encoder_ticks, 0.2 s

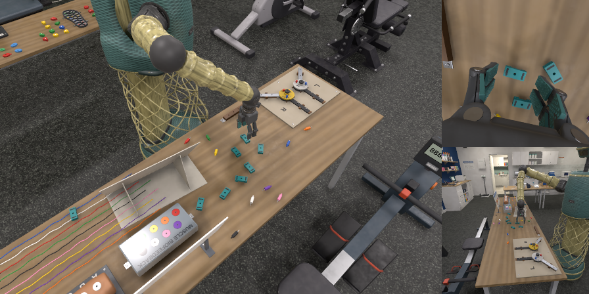R joints 128 49 20 119 -84 -45 4, 607 -353 76, 0 0 -100, 75 -66 0, 74. Torso joints 687. Base. Camera 769 -1349 1232, -17 59 -79, 96 29 0
3502,2604,2279,3402,1090,1534,2097,74,687,0,0,2048

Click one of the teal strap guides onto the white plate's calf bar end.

3488,2596,2277,3398,1079,1548,2108,74,687,0,0,2048
